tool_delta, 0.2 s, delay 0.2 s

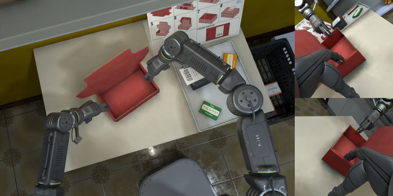R 45 950 304, 11 99 7, -84 13 -53, 81, tips 13 -11 103, 20 87 105, 5 89 105, -9 34 55, -18 32 51. L -205 966 133, 1 100 1, -81 1 -59, 81, tips 13 10 103, 20 -89 104, 5 -86 106, -9 -34 55, -18 -33 50. Base. Camera 1052, 0 98 21, 100 0 0

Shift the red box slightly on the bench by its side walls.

R499490506500500500491t500500500i500488502m500500500r501500500l500500500 L500502504498500499492t500500500m499509501r500500500l501500500 B500500500
